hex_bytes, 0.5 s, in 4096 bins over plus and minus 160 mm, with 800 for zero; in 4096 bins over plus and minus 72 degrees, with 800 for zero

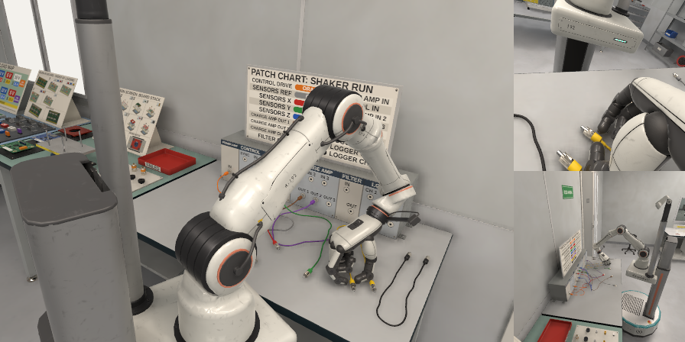R 280 707 821, 1 96 -28, -98 -4 -19, 6, tips 25 47 154, 25 86 156, 9 62 105, -14 57 93, -30 56 85. Base. Camera 705, 1 41 91, 100 -3 0

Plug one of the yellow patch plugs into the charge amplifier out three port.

7FF7FA7E0800800800FFF8148A37C582275F7C08027F47AB8028017AE80B80E7BB800800800
